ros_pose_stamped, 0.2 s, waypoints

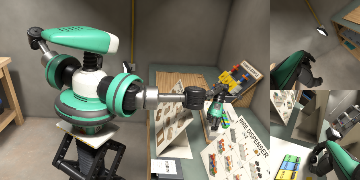R 426 -548 99, 1 -1 -100, -99 -13 0, 40, tips 14 19 124, 24 74 125, 6 74 125, -10 40 60, -21 39 55. L 404 289 250, 1 -1 -100, -83 -56 0, 38, tips 15 -10 124, 16 -83 126, 7 -44 74, -10 -41 66, -21 -39 59. Base. Camera -585 -634 826, 74 46 -49, 54 -84 3
right_pose: {position: {x: 0.4262, y: -0.5477, z: 0.0994}, orientation: {x: 0.751, y: -0.661, z: 0.004, w: 0.001}}
right_gripper: {position: 0.0402}
right_thumb: {thumb_x: 0.0144, thumb_y: 0.0188, thumb_z: 0.1241}
right_index: {index_x: 0.0236, index_y: 0.0739, index_z: 0.1252}
right_middle: {middle_x: 0.0063, middle_y: 0.0741, middle_z: 0.1249}
right_ring: {ring_x: -0.0100, ring_y: 0.0401, ring_z: 0.0604}
right_little: {little_x: -0.0213, little_y: 0.0392, little_z: 0.0548}
left_pose: {position: {x: 0.4036, y: 0.2895, z: 0.2500}, orientation: {x: 0.884, y: -0.467, z: 0.006, w: 0.002}}
left_gripper: {position: 0.0379}
left_thumb: {thumb_x: 0.0152, thumb_y: -0.0105, thumb_z: 0.1242}
left_index: {index_x: 0.0155, index_y: -0.0829, index_z: 0.1255}
left_middle: {middle_x: 0.0066, middle_y: -0.0437, middle_z: 0.0743}
left_ring: {ring_x: -0.0097, ring_y: -0.0405, ring_z: 0.0657}
left_little: {little_x: -0.0213, little_y: -0.0385, little_z: 0.0592}
base: {forward: 0.0000, left: 0.0000, turn_left: 0.000}

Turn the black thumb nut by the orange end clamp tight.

right_pose: {position: {x: 0.4264, y: -0.5476, z: 0.0994}, orientation: {x: 0.751, y: -0.661, z: 0.004, w: 0.000}}
right_gripper: {position: 0.0406}
right_thumb: {thumb_x: 0.0142, thumb_y: 0.0185, thumb_z: 0.1238}
right_index: {index_x: 0.0235, index_y: 0.0745, index_z: 0.1252}
right_middle: {middle_x: 0.0063, middle_y: 0.0747, middle_z: 0.1249}
right_ring: {ring_x: -0.0100, ring_y: 0.0402, ring_z: 0.0630}
right_little: {little_x: -0.0213, little_y: 0.0391, little_z: 0.0574}
left_thumb: {thumb_x: 0.0144, thumb_y: -0.0101, thumb_z: 0.1242}
left_index: {index_x: 0.0156, index_y: -0.0836, index_z: 0.1255}
left_middle: {middle_x: 0.0066, middle_y: -0.0437, middle_z: 0.0744}
left_ring: {ring_x: -0.0097, ring_y: -0.0405, ring_z: 0.0652}
left_little: {little_x: -0.0208, little_y: -0.0386, little_z: 0.0589}
base: {forward: -0.0001, left: -0.0001, turn_left: 0.000}
